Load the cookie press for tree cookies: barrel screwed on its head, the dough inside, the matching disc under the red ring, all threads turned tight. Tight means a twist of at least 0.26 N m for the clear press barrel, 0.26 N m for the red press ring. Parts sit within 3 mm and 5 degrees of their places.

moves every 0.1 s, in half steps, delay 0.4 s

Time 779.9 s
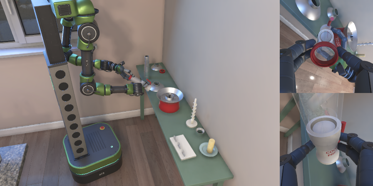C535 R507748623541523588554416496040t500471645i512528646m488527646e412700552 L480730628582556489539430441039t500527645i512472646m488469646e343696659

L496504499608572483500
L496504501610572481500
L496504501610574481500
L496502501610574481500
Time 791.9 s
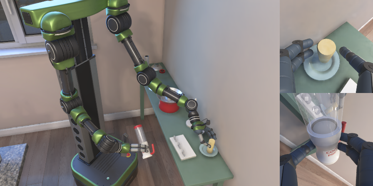C535 R505749459597523509524416451039t500472645i512528646m488528646e397700506 L603748474564564459446500416050t500534645i512467647m488467647e509686559

Lt500495500i500505500m500505500
Lt500495500i500505500m500505500
Lt500499500i500505500m500501500
Lt500498499i500501499m500502499
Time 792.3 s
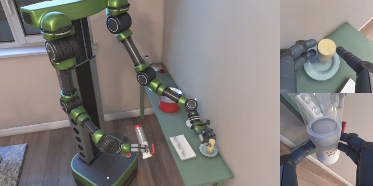C535 R505749459597523509524416451039t500472645i512528646m488528646e397700506 L603748474564564459446500416039t500528645i512472647m488472647e509686559

Lt500496499i500502499m500503499
hold
Li500503499m500503499
Lt500496499
R498498502504500501500 L498494502m500504499
R500496502508502503500 L496486501
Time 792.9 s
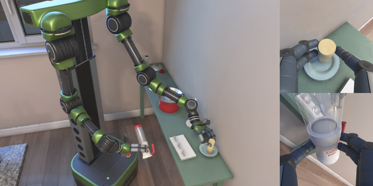C535 R505749459597523509524416451039t500472645i512528646m488528646e397700506 L603748474564564459446500416030t500524645i512477647m488477647e509686559

R500496500513502506500 L491476503498500498500
R500496500517502507500 L485466506498504498500
R500496500517502507500 L465458515497510495500
R500496500515502504500 L446454524493518493500
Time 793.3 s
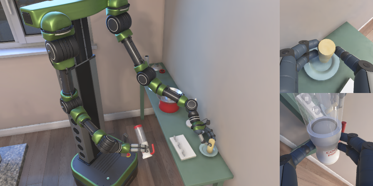C535 R505749459597523509525417450039t500472645i512528646m488528646e397700505 L603748474564564459446500416029t500523645i512478646m488477646e508686559

L421452536487526490500
L404452545484532487500
L395450552482536485500
L394450558483538481500
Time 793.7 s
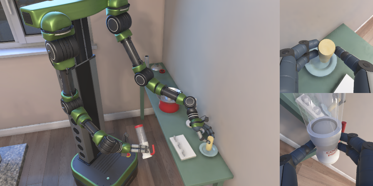C535 R506748459596527510527423442039t500472645i512528646m488528646e398701504 L599742476564563455443500418028t500523645i512478646m488478646e505689562

L397446561483538481500
R500498500 L397446561481538481500
L397446561479536480500
L395448560479536478500
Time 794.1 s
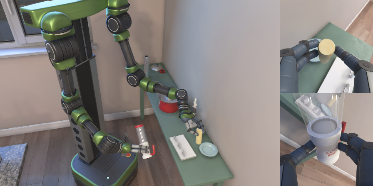C535 R506748459596527511528425440039t500472645i512528646m488528646e399701504 L582734483558553438428498431028t500523645i512478646m488478646e491697573

L394450558479534478500
L392454554479534478500
L387458547477534478500
L384462540477532478500
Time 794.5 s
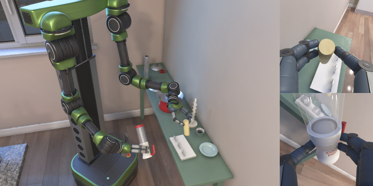C535 R506748459596527511528425440039t500472645i512528646m488528646e399701503 L564724493548539421414501449027t500523645i512478646m488478646e476701583

L379466533477530478500
L377472525477528478500
L374478518477526478500
L373484510479524480500
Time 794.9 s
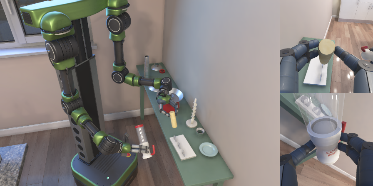C535 R506748459596527511528425440039t500472645i512528646m488528646e399701503 L544716502534523409406509467027t500523645i512478646m488478646e462701590

L372490504481520481500
L373492498480520483500
L383496496482516485500
L398498494484514487500
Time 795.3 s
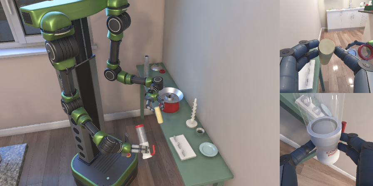C535 R506748459596527510528425440039t500472645i512528646m488528646e399701503 L521711505521506402404518481027t500522645i512478646m488478646e449700595

L422502496489510490500
L446502495493508493500
L472500498
hold
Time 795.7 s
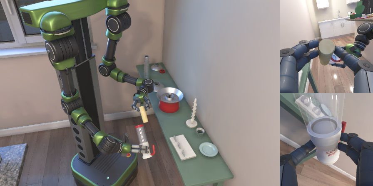C535 R506748459596527510528425440039t500472645i512528646m488528646e399701503 L502709504511495401404526488027t500522645i512478646m488478646e438696604

hold
hold
L500502498496502499500
L503504496492502499500
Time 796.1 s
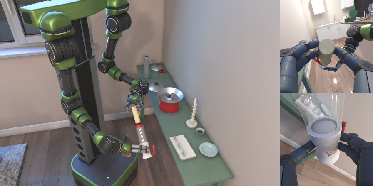C535 R506748459596527510528425440039t500472645i512528646m488528646e399701503 L490709503506489401405530491027t500522645i512478646m488478646e436694610

L504508490488504500500
L506510487486504500500
L507514483
L507518481494502499500
L508522477
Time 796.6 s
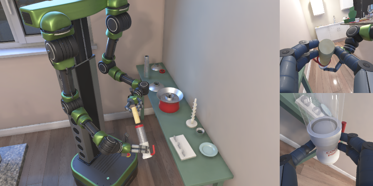C535 R506748459596527510528425440039t500472645i512528646m488528646e399701503 L491710503505487401405530492027t500522645i512478646m488478646e437694610

L508524473
L509528471
L509530469
L509530469
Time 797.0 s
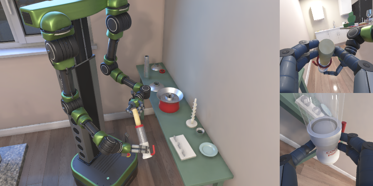C535 R506748459596527510528425440039t500472645i512528646m488528646e399701503 L492712500503481402405530491027t500522645i512478646m488478646e441696608

L509528471
L508522477
L504516485
hold
